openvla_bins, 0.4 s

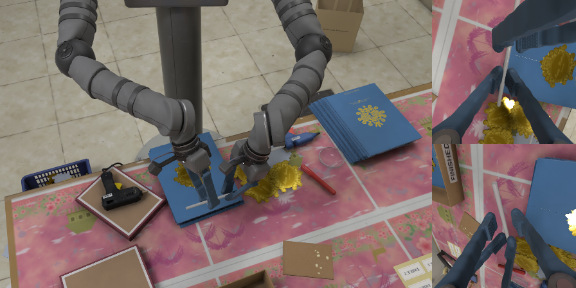R -18 140 1147, 30 80 52, -55 -30 78, 26. L 35 127 1173, -34 64 69, -47 -75 47, 4. Camera 1109, 1 -62 -78

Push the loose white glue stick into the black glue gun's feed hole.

127 128 128 128 128 128 0 128 128 128 128 128 128 3
